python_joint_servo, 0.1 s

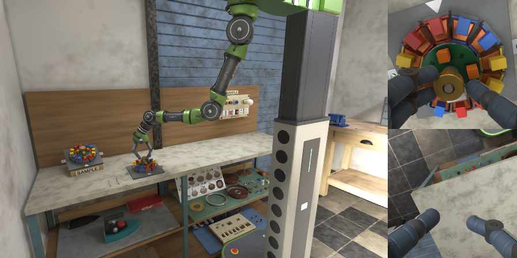R joints 43 -7 138 -35 -106 -137, 268 -477 319, 0 0 -100, 24 97 0, 66, tips 0 -21 146, 12 104 128, -12 21 147. L joints 45 14 74 -18 -54 -149, 430 607 87, -2 -4 -100, 35 94 -5, 28, tips 0 22 145, 12 -22 147, -12 -23 147. Torso joints 801. Base. Camera -700 905 519, 85 -48 -23, -49 -87 -1
right.servo_j([0.752, -0.117, 2.403, -0.617, -1.843, -2.383])
right.gripper.move(0.066)
right.move_thumb(0.000, -0.021, 0.146)
right.move_index(0.012, 0.104, 0.128)
right.move_middle(-0.012, 0.021, 0.147)
left.servo_j([0.789, 0.237, 1.286, -0.315, -0.939, -2.604])
left.gripper.move(0.028)
left.move_thumb(0.000, 0.022, 0.145)
left.move_index(0.012, -0.022, 0.147)
left.move_middle(-0.012, -0.023, 0.147)
torso.move(0.801)
base.move(0.000, 0.000, 0.000)

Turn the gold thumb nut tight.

left.servo_j([0.739, 0.305, 1.213, -0.595, -1.223, -1.963])
left.gripper.move(0.033)
left.move_thumb(0.000, 0.025, 0.146)
left.move_index(0.012, -0.024, 0.147)
left.move_middle(-0.012, -0.025, 0.147)
